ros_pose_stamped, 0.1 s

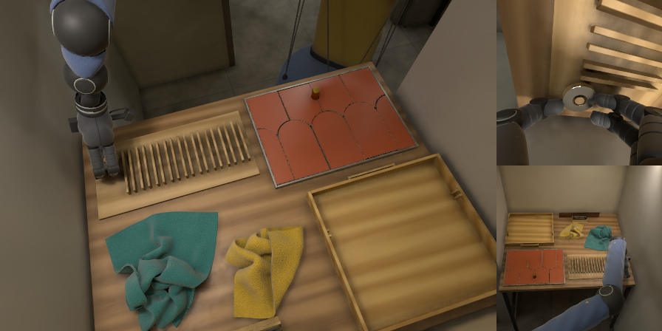R 1087 -256 19, 34 -11 -94, 53 84 9, 44, tips 0 -35 160, 15 33 160, -15 29 159. Base. Camera 1184 265 711, -36 -25 -90, -52 85 -3
pose: {position: {x: 1.0871, y: -0.2555, z: 0.0189}, orientation: {x: 0.281, y: 0.943, z: -0.005, w: 0.180}}
gripper: {position: 0.0437}
thumb: {thumb_x: 0.0000, thumb_y: -0.0349, thumb_z: 0.1597}
index: {index_x: 0.0152, index_y: 0.0334, index_z: 0.1598}
middle: {middle_x: -0.0152, middle_y: 0.0291, middle_z: 0.1591}
base: {forward: 0.0000, left: 0.0000, turn_left: 0.000}

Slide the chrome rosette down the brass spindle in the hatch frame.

pose: {position: {x: 1.0868, y: -0.2557, z: 0.0329}, orientation: {x: 0.281, y: 0.942, z: -0.004, w: 0.181}}
gripper: {position: 0.0275}
thumb: {thumb_x: 0.0000, thumb_y: -0.0308, thumb_z: 0.1582}
index: {index_x: 0.0152, index_y: 0.0273, index_z: 0.1580}
middle: {middle_x: -0.0152, middle_y: 0.0280, middle_z: 0.1587}
